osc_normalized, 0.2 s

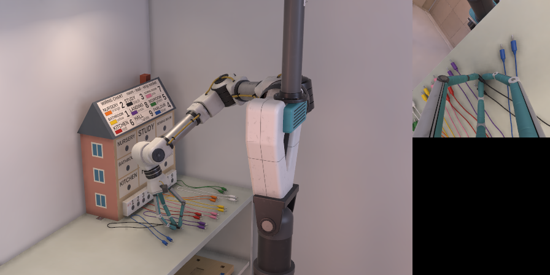R 448 -221 19, -33 -11 -94, 89 31 -35, 10, tips 0 -14 198, 8 4 199, -10 5 199. Base. Camera -472 1439 1011, 41 -85 -33, -90 -43 -1

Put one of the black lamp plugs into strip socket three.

[-0.010, -0.003, 0.069, 0.000, 0.000, 0.000, 1.00, 0.000, 0.000, 0.000, 0.000, 0.000, 0.000, 0.000, 0.000, 0.000, 0.000, 0.000, 0.000]
